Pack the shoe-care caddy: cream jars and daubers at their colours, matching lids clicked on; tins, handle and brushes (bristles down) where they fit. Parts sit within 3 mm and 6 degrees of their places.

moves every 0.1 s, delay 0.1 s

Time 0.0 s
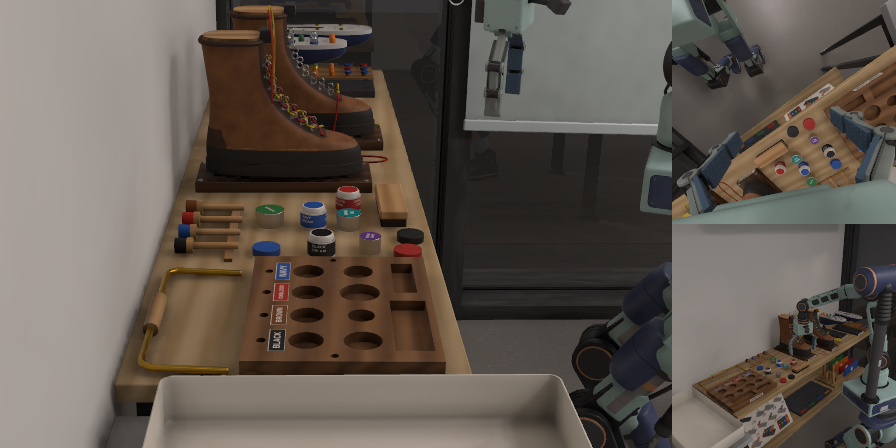C521 R567605655500600500465500406138e644509689

hold
B504498504
B513494513
B525489526
B537484539
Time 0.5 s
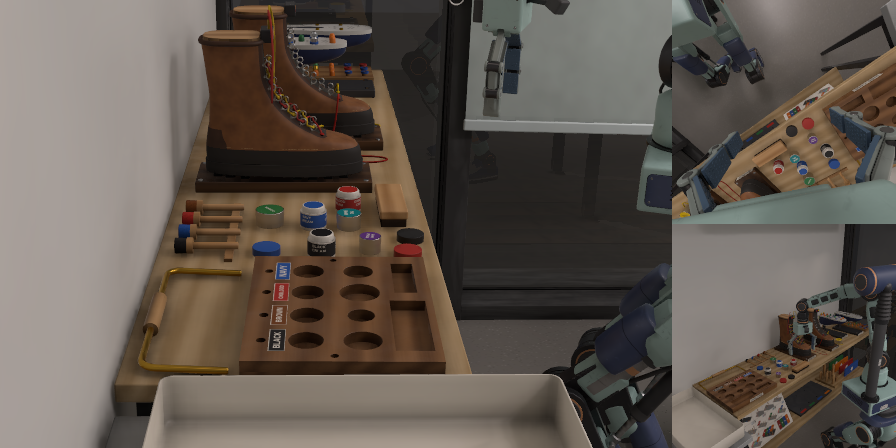C521 R566605655500600500468500405138e642509690

B547480549
B552478554
B556476558
B556476559
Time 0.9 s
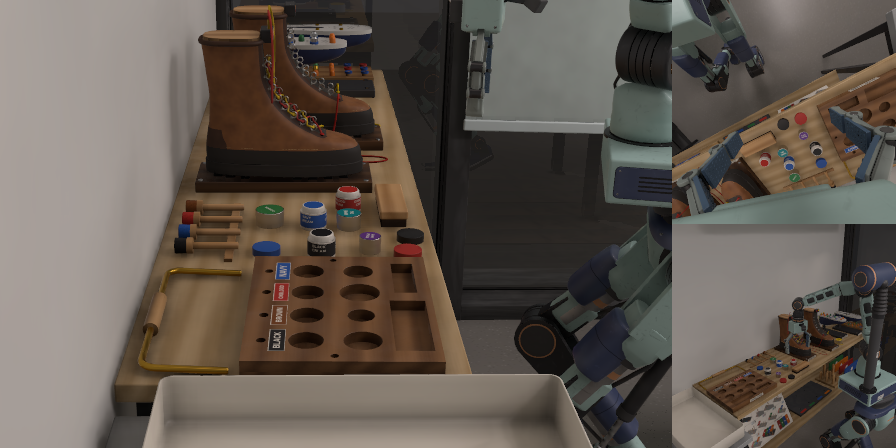C521 R556605655500600500483500402138e628509701

B553478555
B546481547
B537485539
B526489528
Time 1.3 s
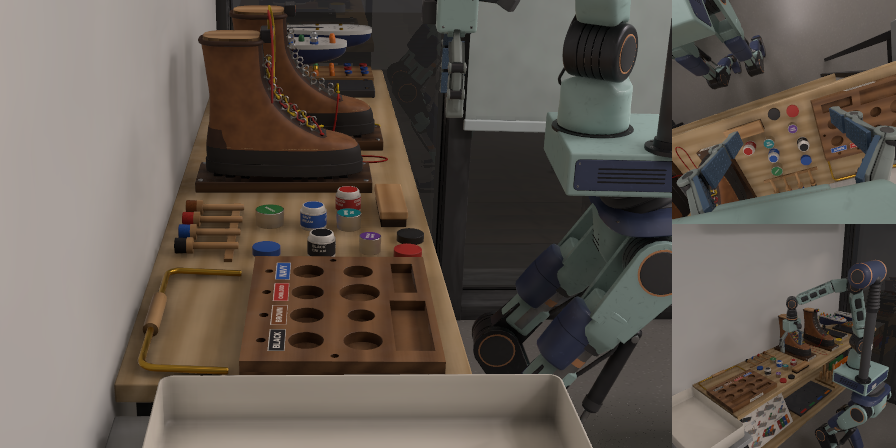C521 R545605654500600500499500400138e608509711

B513494515
hold
hold
hold
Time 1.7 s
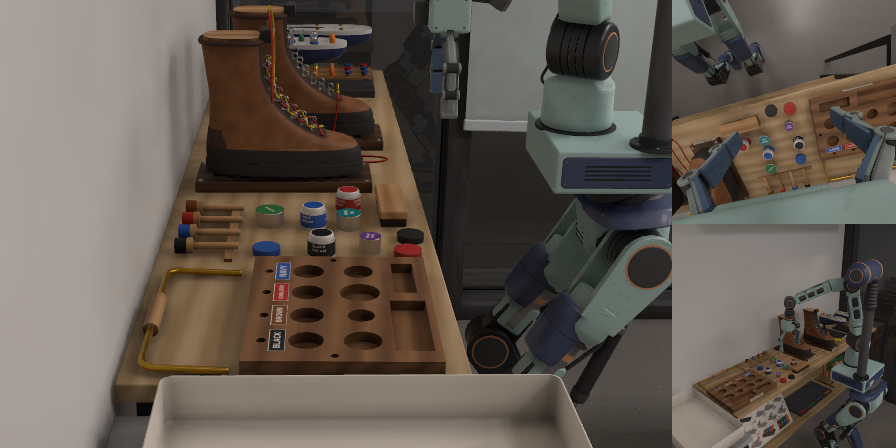C521 R543605653500600500503500400138e602509713

hold
hold
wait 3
Re496500503
hold
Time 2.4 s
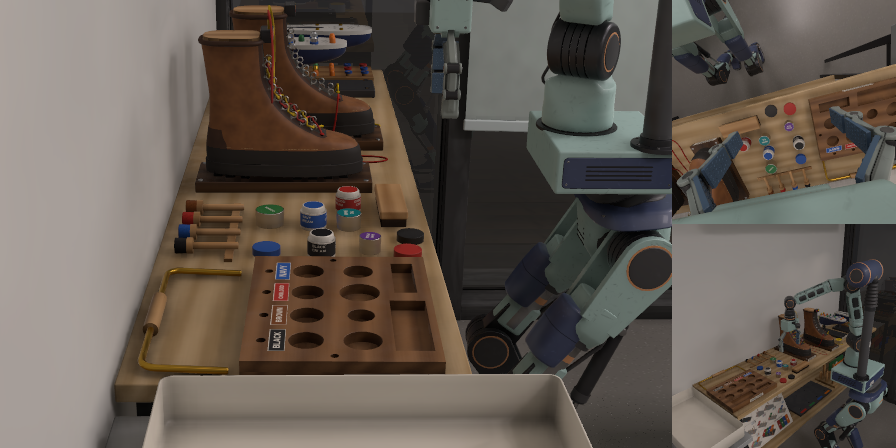C521 R543605653500600500503500400138e602509713

R499500501500500500460
R500500503500500500460
R499500510500500500460
R496500523500500500460
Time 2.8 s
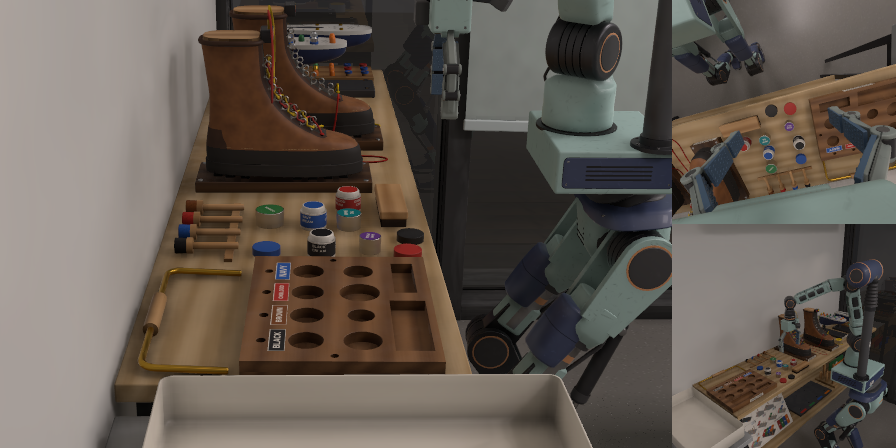C521 R543605654500600501503501400130e601509714

R494500536500500500460
R493499545500500500466
R492499551
R491500554
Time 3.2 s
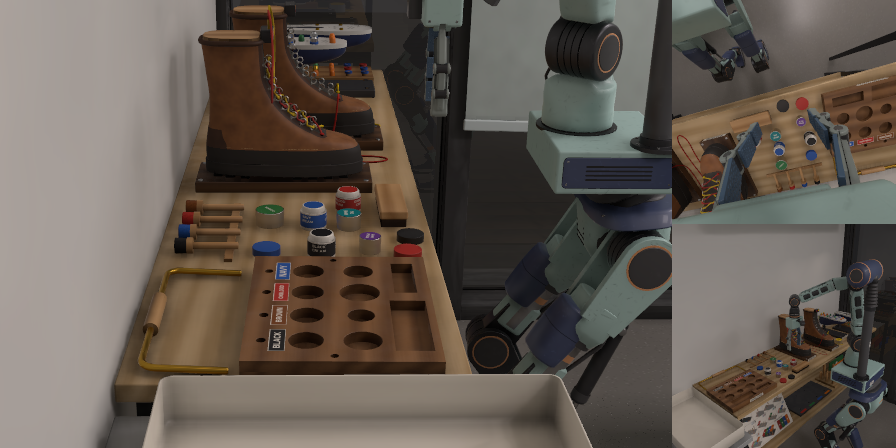C521 R541605668500600500503500400074e606508721

R491500552
R491500553
R491500553e511500506
R491500553
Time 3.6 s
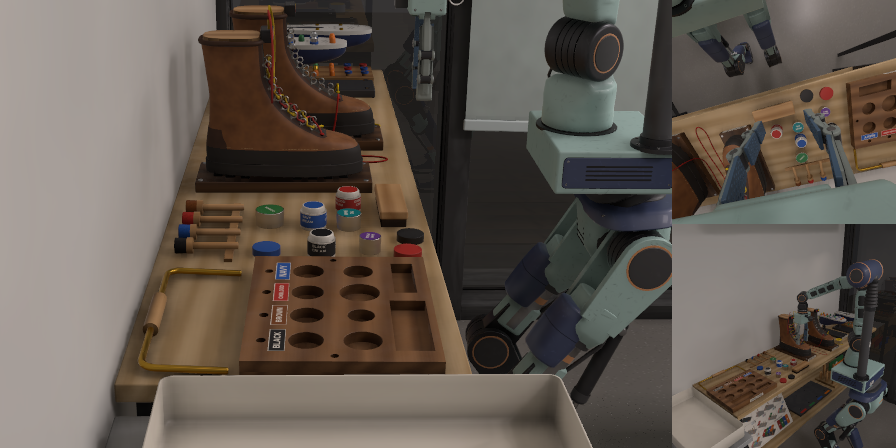C521 R537605692500600500503500400070e612507728

R491500553
R491500553
R491500553
R491500553
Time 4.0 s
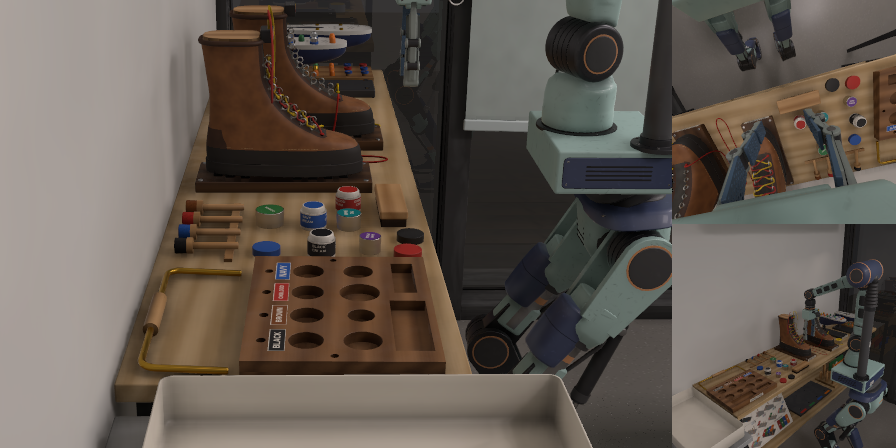C521 R533605715500600499503499400070e615507730

R491500552501501500500
R491500553
R491500553
R491501554
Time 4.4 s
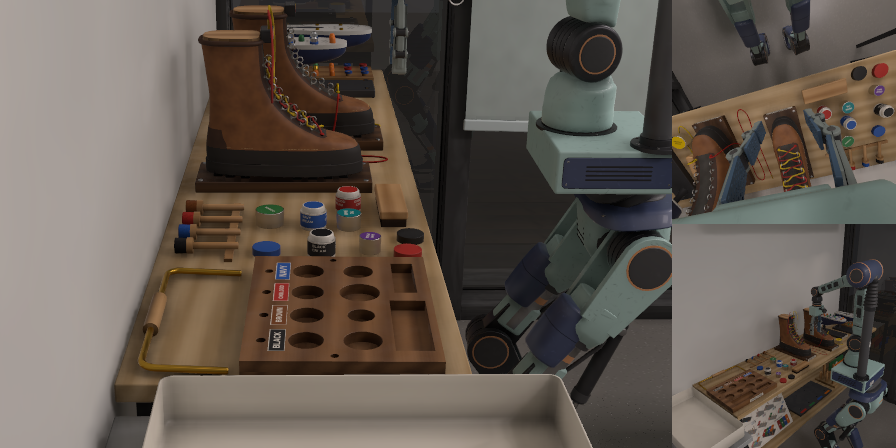C521 R529605739501600499502499400070e612507730

R491501552
R491501552
R491502552
R490503554
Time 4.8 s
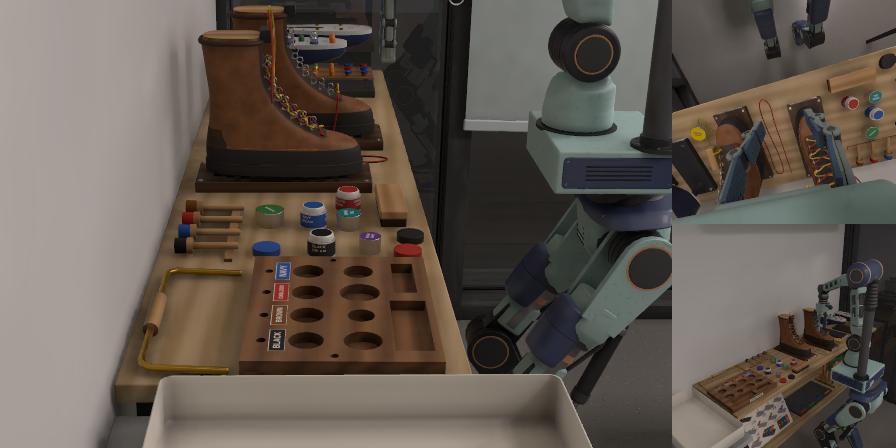C521 R525605762501600499502499400070e602508730

R490504554
R491505552
R492506552
R491508552
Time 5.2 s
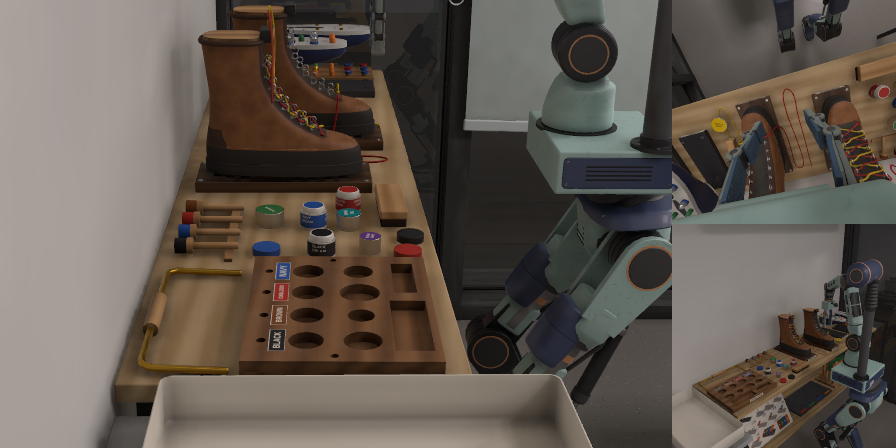C521 R521607786501600499502499400070e587511734

R491510552
R491511550e468520523
R491513551e469523526
R491517551e472525530
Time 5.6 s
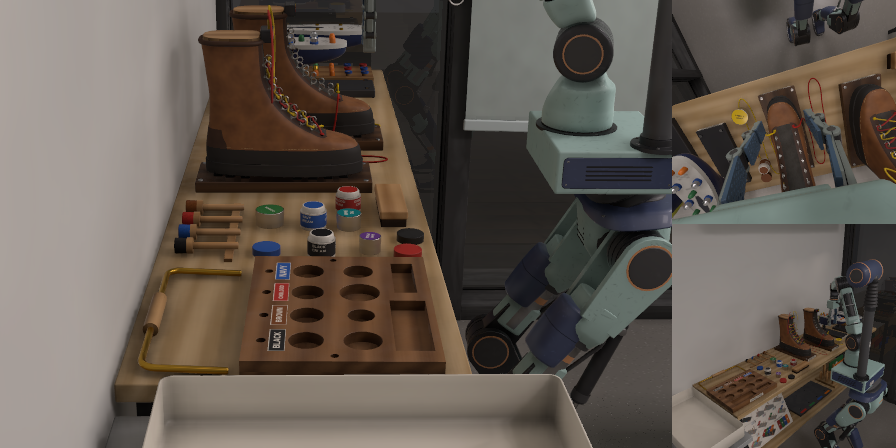C521 R518611809501600499502499400070e571519744

R492521549
R492524546
R492529543
R493535540
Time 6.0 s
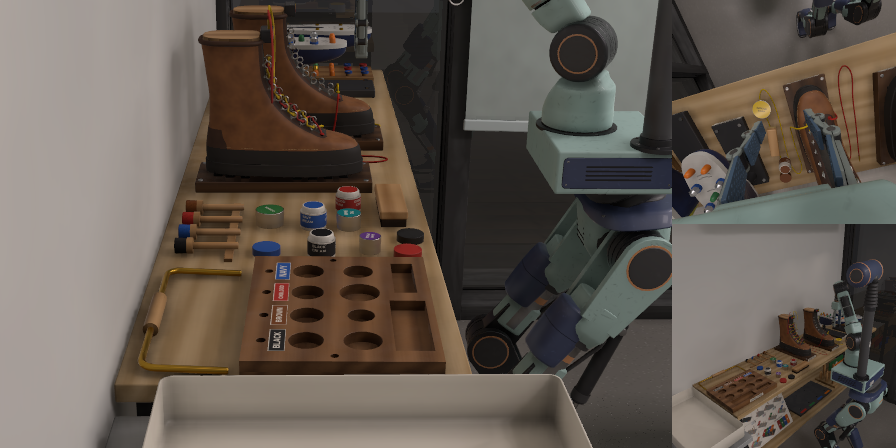C521 R514620830501600499502499400070e560532759

R493540534
R494543525
R496544516
R498536508
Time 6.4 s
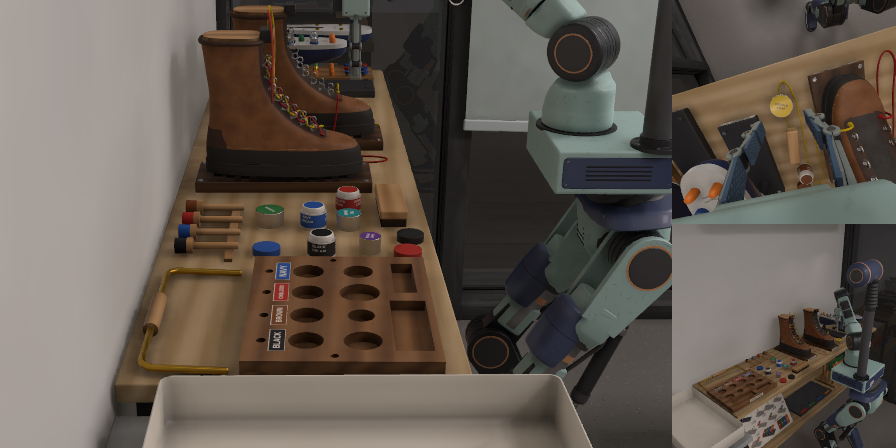C521 R511637846501600499502499400070e554547772

R499523503
R499512500
hold
hold
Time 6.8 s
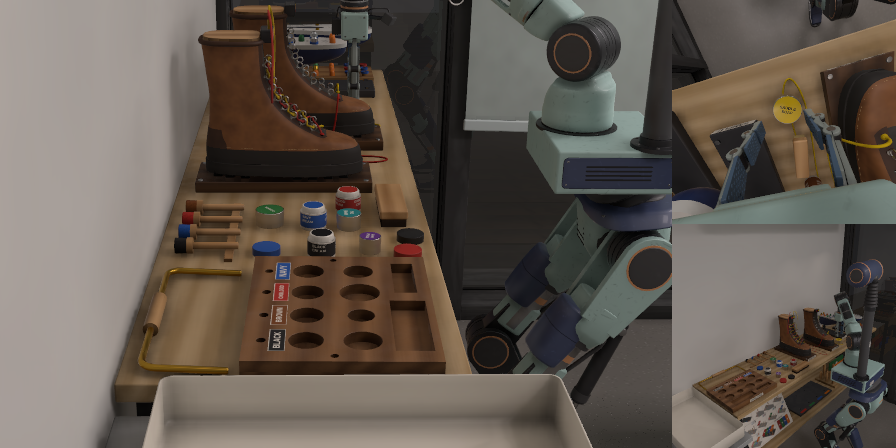C521 R511649848501600500502500400070e552552776

hold
hold
R500501500
R502504498
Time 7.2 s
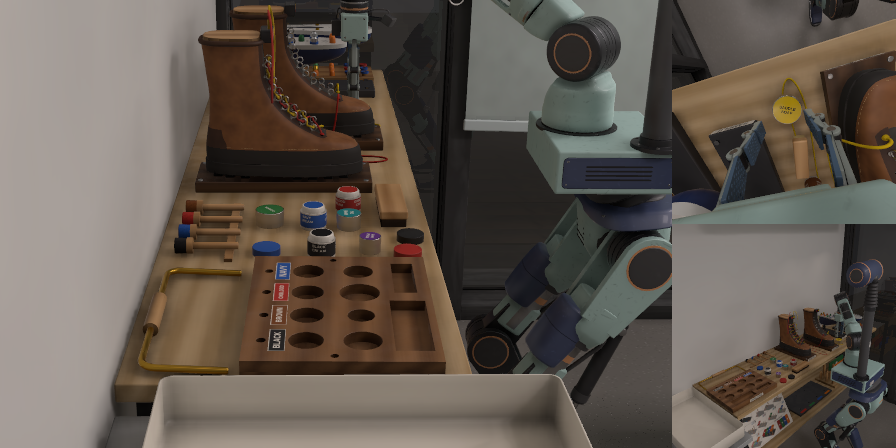C521 R511649848500600500502500400069e552552775

R504508495
R504516495
R503523496
R502521498
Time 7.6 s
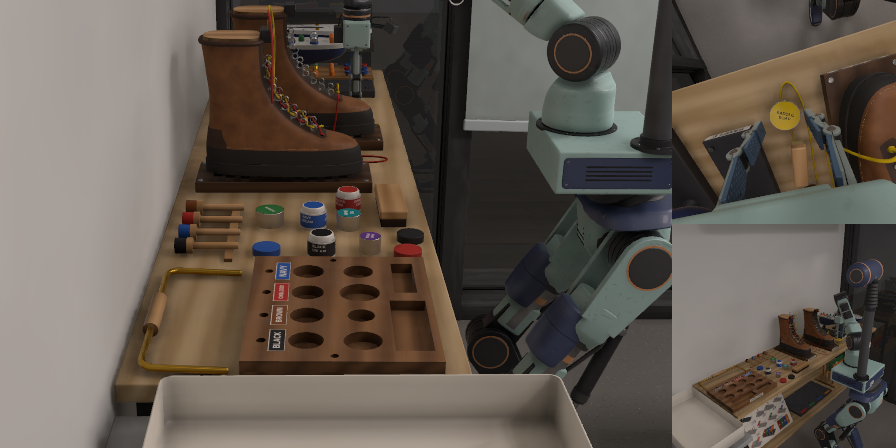C521 R512654846500600500502500400069e552551775

R500513500e496507501
R500507500e497504500
R500502500e499501500
hold
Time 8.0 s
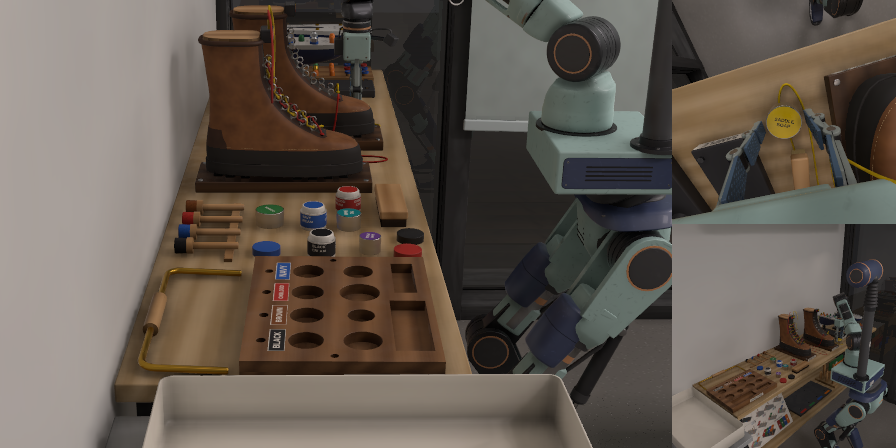C521 R512660846500600500502500400070e551554775

R500500500500500500479
R500500500
hold
hold
hold
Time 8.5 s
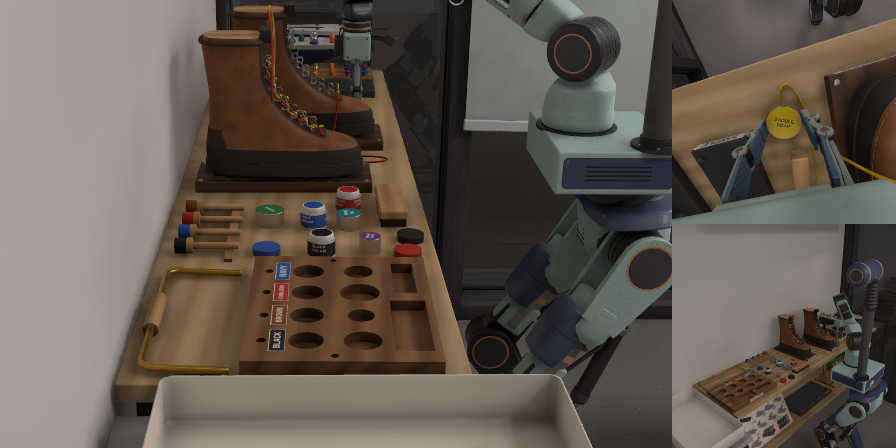C521 R513659846500600500502500400057e551554775

hold
hold
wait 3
R501500500
hold
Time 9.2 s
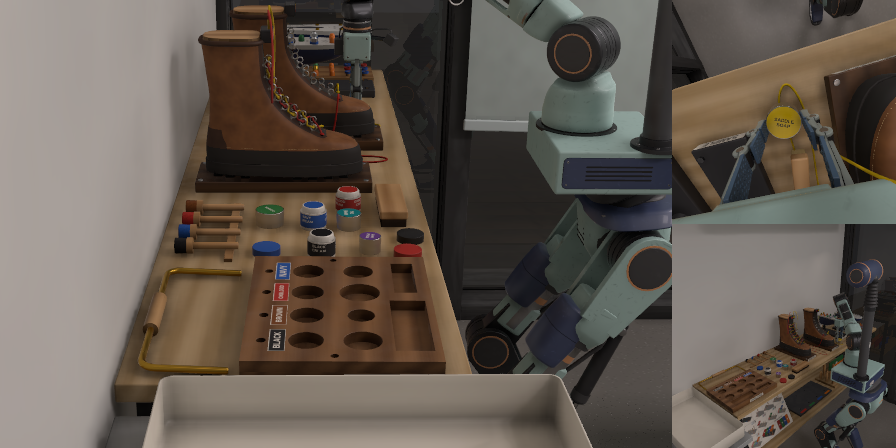C521 R513659846500600500502500400056e551554775

hold
hold
R500493500
R500485500
R500471500
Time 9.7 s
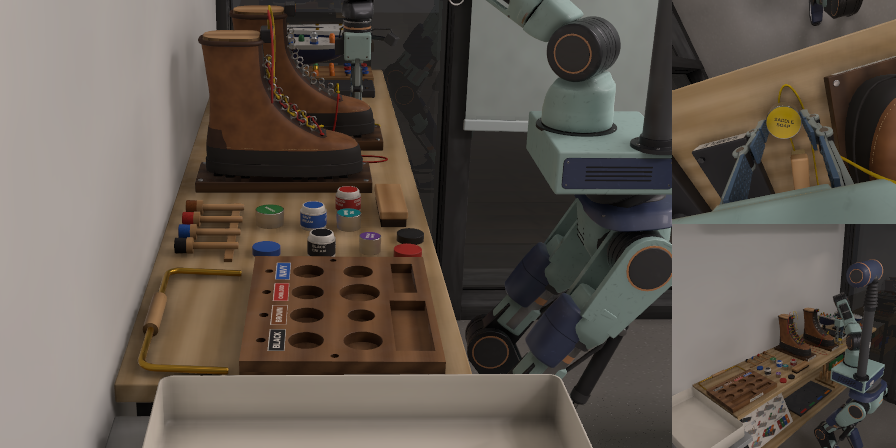C521 R513659846500600500502500400056e551553775

R501460500
R502451500
R505448499
R512456494e511479489
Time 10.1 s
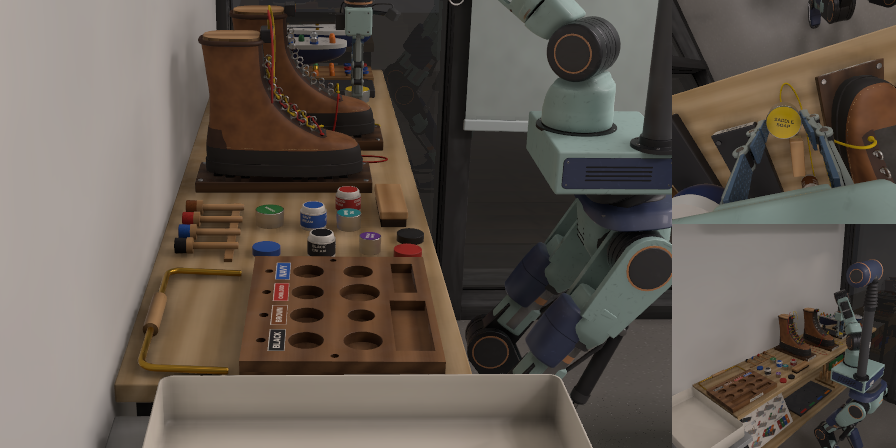C521 R513642846500600500502500400056e554546772

R516466486e511475483
R512481469499500500500e511472473
R506494454e510472466
R502500448
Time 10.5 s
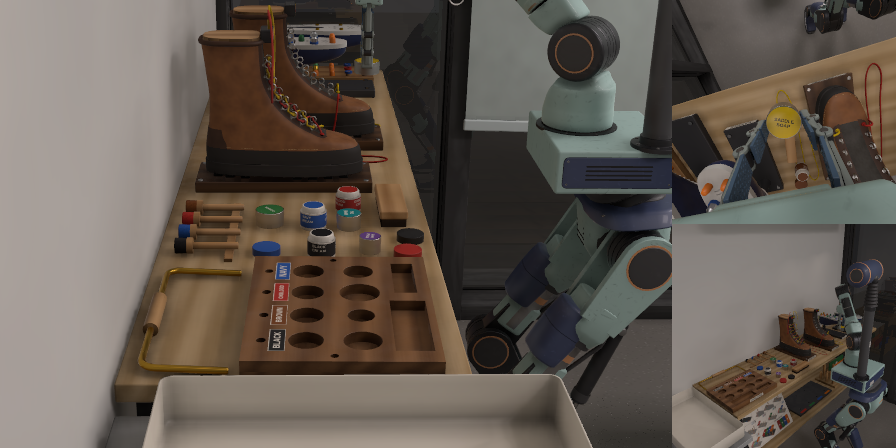C521 R519627839499600500502500400056e560535764

R500500446
R500500447
R499500446
R499500446
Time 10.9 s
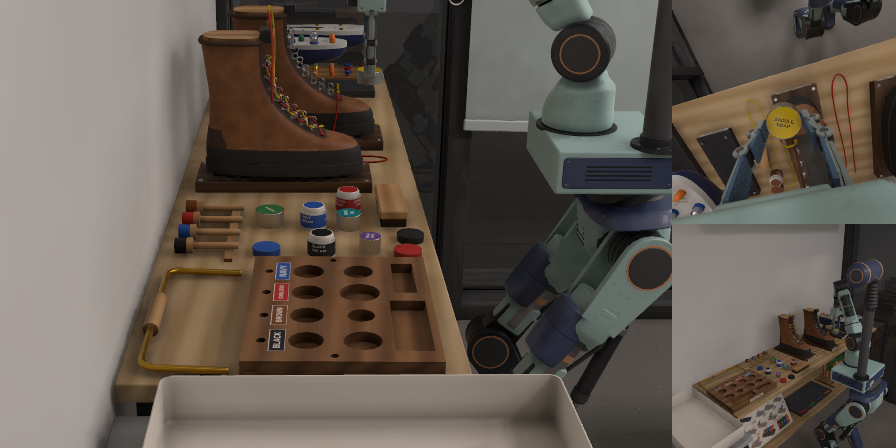C521 R519627815500600500502500400056e566524749

R499500447
R499500448
R498500446
R498499446
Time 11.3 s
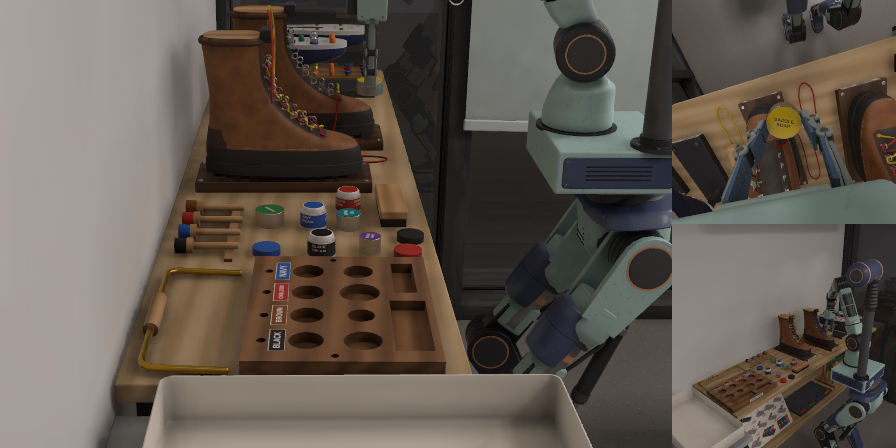C521 R519627792500600500502500400056e574517737

R498499448
R499500447
R498500447
R498500447
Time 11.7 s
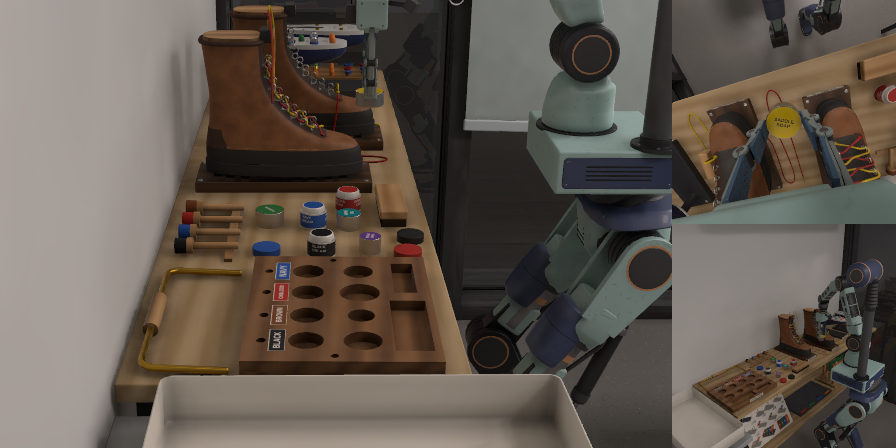C521 R518627768500600500502500400056e583512730

R498499447
R498500448
R497500447
R497500447e504499487
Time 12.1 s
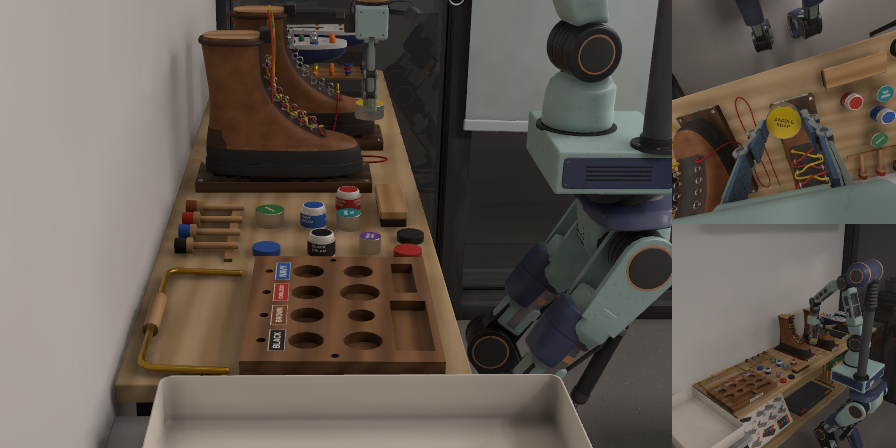C521 R517627745500600500502500400056e589511725

R497499447
R498499447
R498500448
R497500448
